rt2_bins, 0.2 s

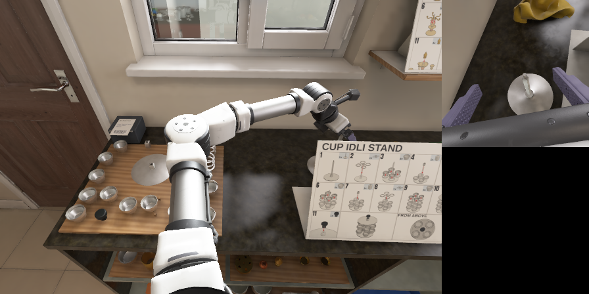R 693 -554 190, 10 -70 -70, -99 -13 -1, 110. Base. Head -15 43. Camera 250 -22 635, 71 -19 -68, -26 -97 0

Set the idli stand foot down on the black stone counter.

0 128 127 113 128 128 128 0 128 128 128 128 128
